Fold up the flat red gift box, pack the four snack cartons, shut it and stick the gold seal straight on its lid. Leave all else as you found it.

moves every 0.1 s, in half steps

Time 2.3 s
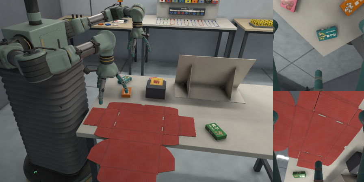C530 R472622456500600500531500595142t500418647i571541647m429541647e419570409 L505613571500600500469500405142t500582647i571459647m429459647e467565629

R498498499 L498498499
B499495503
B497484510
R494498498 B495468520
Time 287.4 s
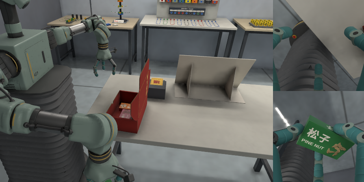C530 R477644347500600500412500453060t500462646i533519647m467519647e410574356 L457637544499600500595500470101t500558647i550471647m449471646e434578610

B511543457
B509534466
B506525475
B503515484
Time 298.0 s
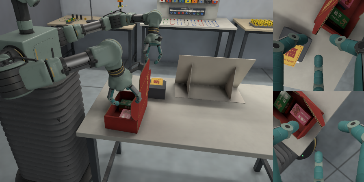C530 R494611428522591536498537407076t500454647i539523647m461523647e417566378 L523611523491591459438462431046t500531647i526485646m474485647e470569587

Rt500511500i490494500m510494500
Rt500512500i490494500m510494500
Rt500511500i496497500m505497500
Rt500505500i495497500m505497500
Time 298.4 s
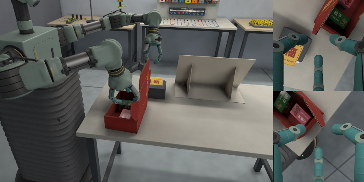C530 R494611428522591536498537407052t500467647i530517647m470517647e417566378 L523611523491591459438462431046t500531647i526485646m474485647e470569587

Rt500503499i496498499m504497499
Rt500509497i486492495m514492495
Rt500503499i497498499m503498499
Rt500508498i492495497m508495497
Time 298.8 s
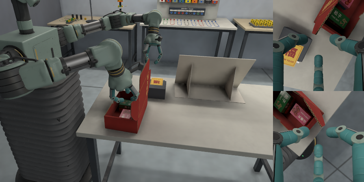C530 R494611428522591536498537407035t500473645i522512644m478512644e417566378 L523611523491591459438462431046t500531647i526485646m474485647e470569587

Rt500496502i506503503m494503503
Ri505503502m495503502
hold
hold
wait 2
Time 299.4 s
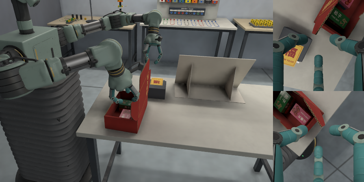C530 R494611428522591536498537407045t500469647i527515646m474515646e417566378 L523611523491591459438462431046t500531647i526485646m474485647e470569587

hold
R499500502 L496500498
R504512506 L498512490
R508526512 L499526482500502500500
R510536517 L499536476
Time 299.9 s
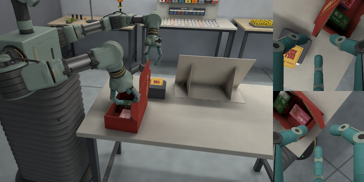C530 R495613429522591536498537407045t500469647i527515646m474515646e418567378 L523614521490591459437462432046t500531647i526485646m474485647e471570586

R511538520 L497538475
R509538519 L495536476
R509534521500500500500 L491534479
R507534520 L491534479
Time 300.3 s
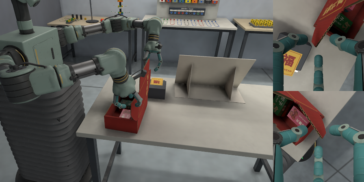C530 R497620432521591536498537407045t500469647i527515646m474515646e421571380 L523620517490591459437462432046t500531647i526485646m474485647e472574584

R508530518 L491532481
R504522512 L495522487
hold
hold
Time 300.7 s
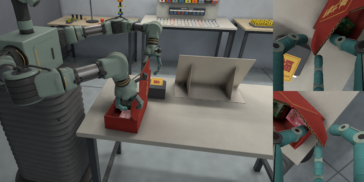C530 R498624434521591536498537407045t500469647i527515646m474515646e422573381 L522624515490591459437462432046t500531647i526485646m474485647e473576584

R497498501 L496498500
L496498500
hold
Rt500505500i496498500m504498500 Lt500495500i496502500m504502500
R498498499 L498498499
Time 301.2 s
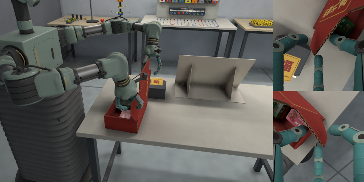C530 R498624434521591536498537407044t500470647i526515646m474515646e422573381 L522624515490591459437462432045t500531647i526485646m474485647e473577584

Rt500505500m504498500 L500498500t500495500i496502500m504502500
R501496498t500505500i496498500m504498500 Lt500495500i496502500m504503500
Rt500505500i496498500m504498500 L500496500t500495500i496502500m504503500
Rt500505500m504498500 Lt500495500i496502500m504503500
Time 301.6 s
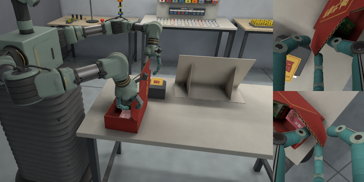C530 R499624434521591536498537407032t500477647i521512646m479512646e423573381 L522624515490591459437462432032t500524647i521488646m479488647e473577583

R500498500t500505500i496498500m504497500 L500496500t500495500i496502500m505502500
Rt500505500i496498500m504497500 Lt500495500i496502500m505502500
Rt500505500i496498500m504497500 L498498499t500495500i496503500m505502500
Rt500505500i496498500m504498500 Lt500495500i496503500m504503500
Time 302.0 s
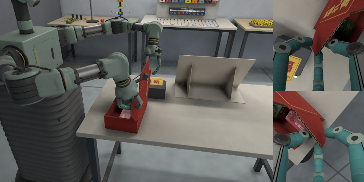C530 R499624433521591536498537407023t500482647i518510646m483510647e423573381 L523624515490591459437462432023t500518647i517490646m483490647e473576583

Rt500505500i496498500m504498500 Lt500495500i496503500m504503500
Rt500505500i496498500m504498500 Lt500495500i496502500m505503500
Rt500505500i496497500m504498500 Lt500495500i496502500m505503500
Rt500505500i496497500m504498500 Lt500494500i496502500m505503500
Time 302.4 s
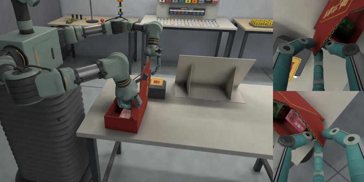C530 R499624434521591536498537407011t500489647i513508647m488507647e423573381 L523624514490591459437462432010t500512647i512493647m489494647e473576583

Rt500506500i496497500m504497500 Lt500494500i496503500m505503500
Rt500506500i496498500m505497500 Lt500494500i496503500m505503500
Ri499500500m505497500 Lt500498499i498501499m502501499
Rt500504499m505497500 L497498501t500490494i488507492m511506492
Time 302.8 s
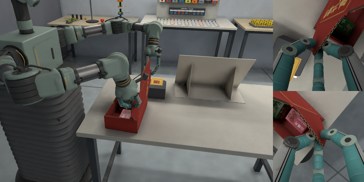C530 R499624434521591536498537407003t500493648i511506647m492505647e423573381 L523624515490591459437462432003t500508648i511494648m493496648e473576583

Rt500507497i493496497m506497497 Lt500482488i478513484m521512483
Rt500515491i482489489m516491488 Lt500480487i475514481m524513481
Rt500523485i473484480m525486479 Lt500484490i480511486m518511486
Rt500525482i471483476m527484476
R496496500500502500500t500523484i473484478m525485478 L497496501500496500500
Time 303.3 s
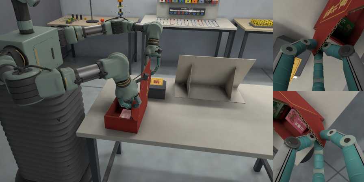C530 R499624434521591536498537407000t500495647i509505647m495504646e423573381 L523624514490591459437462432000t500506646i509495646m495497645e473577583

R497496501497510501500t500523484i472484477m525484478 L491496501504478500500t500483489i478513484m521512484
R499498502495520502500 L486496498507456499500t500481487i475514481m523513481
R503498503494528504500 L480498496509438499500t500479485i473515478m525515478
R502498505494530504500 L478498495509432499500t500484490i479512485m519512485
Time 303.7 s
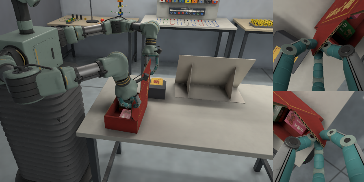C530 R499624434523592532489535407000t500495647i509505646m495504646e423572382 L522624514499592461452465420000t500506646i509495646m495497645e472576587

R500500506493530506500 L479498493508436501500t500485491i480511486m517511487
R495500507493532506500 L479500493508442501500
R486502512493542506500 L475500492507442503500i478512485m518512486
R480502516493552506500 L472502490507440503500t500482489i475514482m520514483
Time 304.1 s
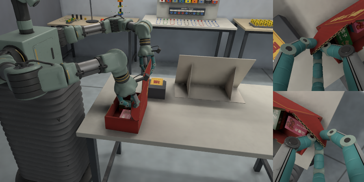C530 R499624435526594524471531410000t500495646i510505646m496504646e424570383 L519624514511594467483469407000t500506645i511495647m496496645e470575590

R478502521495558507500 L468502489507438503500t500480487i472515479m522515480
R478502521495560507500 L469502487507440503500t500479486i471515477m523516479
R482502523495558507500 L472502484507440505500
R483502525497558507500 L473502482507442505500
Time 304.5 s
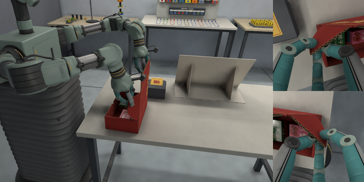C530 R496624438529595512442527424000t500496646i510505646m496505645e425567385 L514624512520595476516472405000t500505645i511495646m497495644e470573589

R485502526497556507500 L476502479506444507500
R486502529499552508500 L475502477506448507500
R488502530499550508500 L478502476506450507500
R490502530499548508500 L478502474506452507500
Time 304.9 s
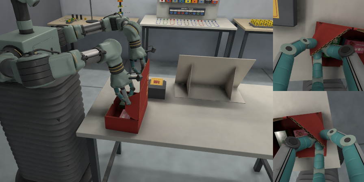C530 R494624442528596503422524442000t500496646i510505646m496505645e429564390 L511624510523596484542475413000t500505645i511495646m497495644e472571584

R491502531499546508500 L481502473506454507500
R496500531501542509500 L484502472503458508500
R498500532501540509500 L486500470503460508500i472515478
R498502530501538507500 L486502472501464507500
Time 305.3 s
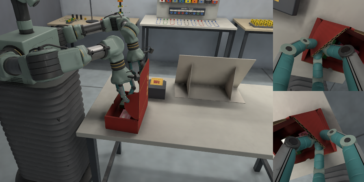C530 R494624446524597496409521464000t500496646i510505646m496504646e434563396 L508624506523597493564479426000t500505645i510495646m497496645e474569576

R489506526500526500500 L482506482501474498500
R478512517498514490500m525484478 L474512494498486490500
R466518514497502481500 L466518503495496481500
R460522512495498476500 L463522506493500475500
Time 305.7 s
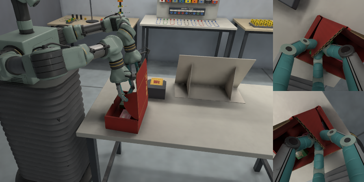C530 R493625449525597492405522478000t500496646i509505646m495504646e435563398 L505625503525597496574478437000t500505645i510495646m496496645e474570575

R459526511494498474500 L460526507492502473500
R459530511494498472500 L462530508492502473500
R460534512494498472500 L464534509494502474500
R461538510494498472500 L465538507494502474500
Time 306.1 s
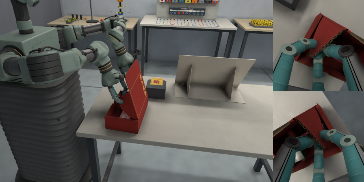C530 R486630451542590488411539476000t500496646i509505646m495504646e433564395 L499630505543590490568461438000t500505645i510495646m496496645e473573581

R464540509494498474500 L467540506494502472500
R468540508494498474500 L471540507494502474500
R474540506495496476500 L475538507496502474500
R478536506495496476500e514514514 L477536503495502476500e505514493
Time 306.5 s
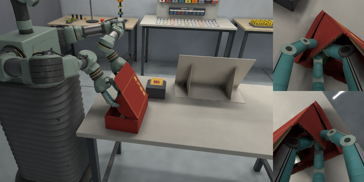C530 R482635452555582485417550474000t500496646i509505646m495504646e434567395 L495635506555583487561450439000t500505645i510495646m496496645e473577582

R481532505496498479500e515504521 L480532496494504478500e502460468
R484528506496498483500e515494526 L484526498496502483500e499408450
R490518504e511494520 L490516502e495406455
Le494442472
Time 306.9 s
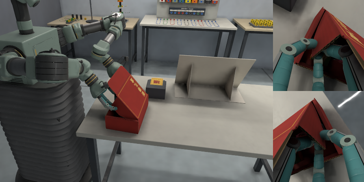C530 R479640453564575484424559472000t500496646i509505646m495504646e437566399 L492640506565575484554440440000t500505645i510495646m496497645e473567576

hold
hold
hold
hold
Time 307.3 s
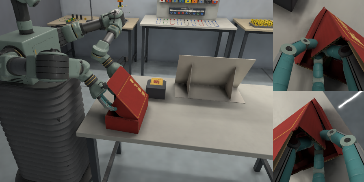C530 R479640453565574484425560472000t500496646i509505646m495504646e437566399 L492641507565574484554440440000t500505645i510495646m496497645e473564575

R497500501
R498498499500500500500
hold
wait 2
R498498499500500500500
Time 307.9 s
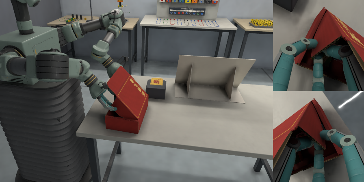C530 R479640453565574484425560472000t500496646i509505646m495504646e437566399 L492641507565574484554440440000t500505645i510495646m496497645e473564575

Rm525485478 Lt500480486i472515479m524514479
Rt500521485m524485478 Lt500481486
Rt500521484m524486478 Lm523513480
Rt500520484 Lt500482487
Rt500515488i476486482m519490483
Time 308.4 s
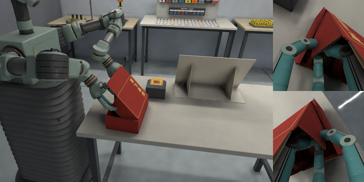C530 R479640452565574483425560472000t500495645i509505646m495504645e437566399 L492641507565574484554440440000t500506645i510496646m496497644e473564575

Rt500493497i495498494m499502495 Lt500481487
Rt500472501i519512500m474516502 Lm523513480
Rt500461502i527517501m466522503 Lt500480487
Rt500462502i530519501m466521504
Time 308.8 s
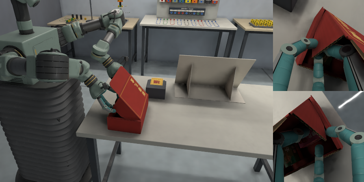C530 R479640452565574484425560472049t500466647i527515646m472518647e437566399 L492640506565574484553440440000t500506645i510496645m496497644e473564575

Rt500471499i519512500m482510501 Lm524514480
Rt500483498i507504500m494503500 Lt500479487
Ri500500501m500499500
Rt500498500
Rt500502500i498499500m501498500 Li473514479
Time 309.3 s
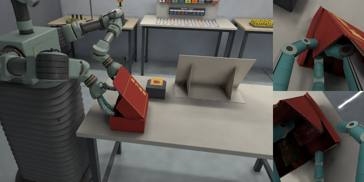C530 R479640452565574484425560472080t500445645i538522647m461524647e437566399 L492640506565574484554440440000t500506646i509496645m495498645e473564574

Rt500505501
Rt500507501
Rt500507501m501499500
Rt500507500
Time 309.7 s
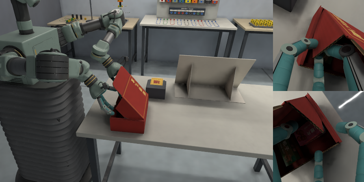C530 R479640452565574484425560472074t500453646i537522646m462523647e437566399 L492640506565574484553440440000t500506646i509497645m495498645e473564574

Rt500506500
Rt500503500
R497500501 L498502504500500500500
R497502503
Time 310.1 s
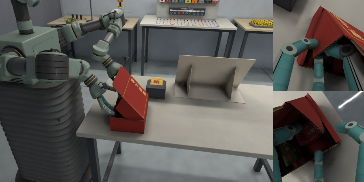C530 R479640452565574484425560472070t500458646i537522646m462522647e437566399 L492640506565574484553440440000t500506646i509497645m495498645e473564574

R495502502499498502500t500499500
R493502501500498504500
R488498502501498507500
R481496503504500510500
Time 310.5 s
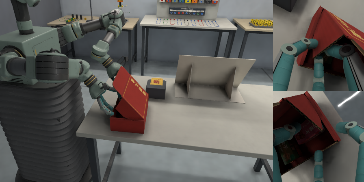C530 R478641453563576485424558472070t500457646i537522646m462522647e436566399 L492640506565574484553440440000t500506646i509497645m495498645e473564574

R474494506504500517500
R468490510506500522500
R463488511506498526500
R461486510508498527500
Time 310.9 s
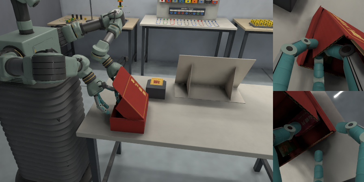C530 R473640454555582487418551473070t500457646i537522646m462522647e435566397 L492640506565574484553440440000t500506646i509497645m495498645e473564574

R460486503508498527500
R461484490508500527500
R463484469507500525500
R467484443507500520500e442494437
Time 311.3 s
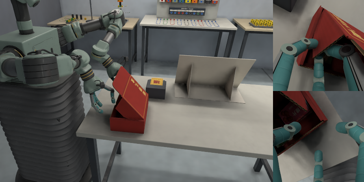C530 R466638453542591491411538475070t500457646i537522646m462522647e431565392 L492640506565574484553440440000t500506646i509497645m495498645e473564574

R474470426506504516500
R488440419507514509500
R500410422508524506500
R509392426508530501500
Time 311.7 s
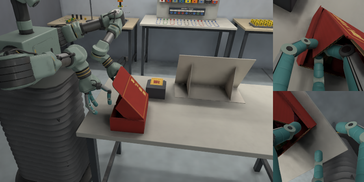C530 R464628438534594493407533484070t500457646i537522646m462522647e418561380 L492640506565574484553440440000t500506646i509497645m495498645e473564574

R522386446509530504500
R541384474508528506500
R562388508508526508500
R573394539508522508500
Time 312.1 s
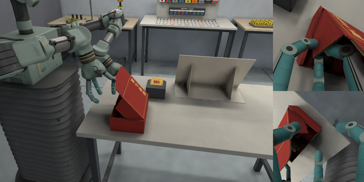C530 R471610434530595493405530502070t500457646i537522646m462522647e412553380 L492640506565574484553440440000t500506646i509497645m495498645e473564575

R572416567507520505500
R563444593506518502500
R551478612504518500500
R540500623504516495500
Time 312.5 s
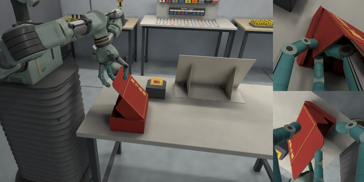C530 R482601449528596493405528513070t500457646i537522646m462522647e423546394 L492640506565574484553440440000t500506646i509497645m495498645e473564574

R533514629503514493500
R529520629503512493500
R518524618502512494500
R501532596502510494500
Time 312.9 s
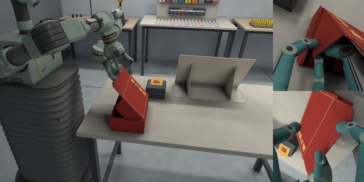C530 R486604468530595492407531520070t500457646i537522646m462522647e435546411 L492640506565574484553440440000t500506646i509497645m495498645e473564574

R491530563
R489520532
hold
Lt500479486
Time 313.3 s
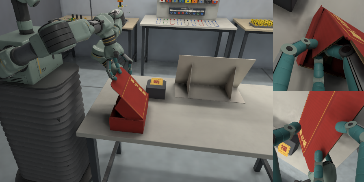C530 R486608476531595492408532522070t500457646i537520646m462522647e439548417 L492641507565574484553440440000t500506645i509496645m495498645e473564574

hold
hold
R497498501t500479500i497499500m513492499
Rt500484501i489495502m513492500
Rt500486501
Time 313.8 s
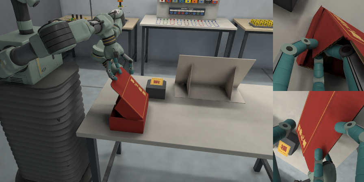C530 R485608476531595492408532522072t500447647i536520646m467519647e439548417 L492641507565574484553440440000t500506645i509496645m495498645e473564574

Rt500491501i491496501
Rt500492501
Rt500491500
Rt500491500
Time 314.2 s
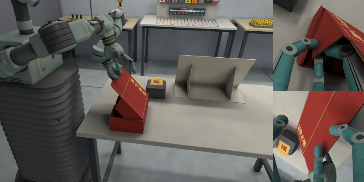C530 R485608476531595492408532522068t500433648i526515648m475514647e439548417 L492641507565574484553440440000t500506645i509496645m495498645e473564574

Rt500491499
Rt500492499
Rt500492498
Rt500494499
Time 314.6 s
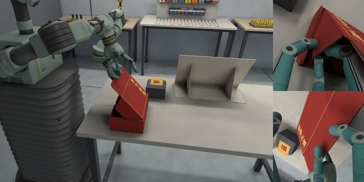C530 R485608476531595492408532522075t500422647i526515648m475514647e439548417 L492641507565574484553440440000t500506645i509496645m495498645e473564574

hold
hold
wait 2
R500506496500490500500 Li473514480
R501514492500482500500 Lt500490493i483508488m513507489
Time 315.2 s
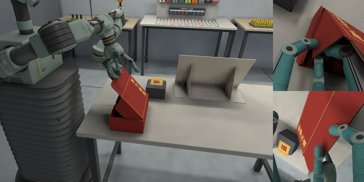C530 R486608476532595492408532521077t500419646i526515648m475514647e439548416 L492641507565574484553440440000t500506645i509496645m495498645e473564574

R501516492500482500500 L500500496500490500500t500512499i505496498m491495499
L499500491499482502500t500525501i520487501m476486502
Ri498499500 L497500492501482503500i523485502m475484503
Ri496498500 L491498496500490504500t500525502m478487503
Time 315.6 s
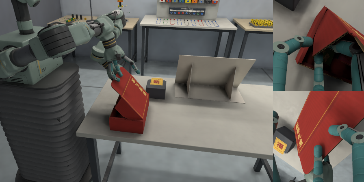C530 R486610475532595495406532514077t500419646i526514648m475513647e439550414 L492641506566575489558441444035t500525646i523487646m479488646e474564571

Ri494497500m501502499 L483494499501498509500t500518500i509494501m490494501
Rm501504499 L478492502501500513500t500514499
Ri497499500m501506499 L471488503502500520500t500509499
Rm500507500 L464486502503500525500t500504500
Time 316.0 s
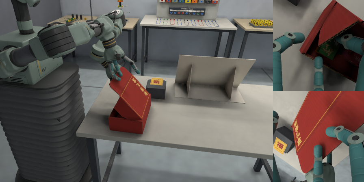C530 R486610475532595495406532514072t500419646i520512648m476513646e439550414 L489641506560579491563445445061t500542646i532482647m469482647e474563571

Rm499507501 L460484503503502529500t500501500
Rm498506502 L458484506503502529500t500498501
Rm498503503 L463486517502502527500t500496501
Rm497500503 L471486533503500525500t500494501
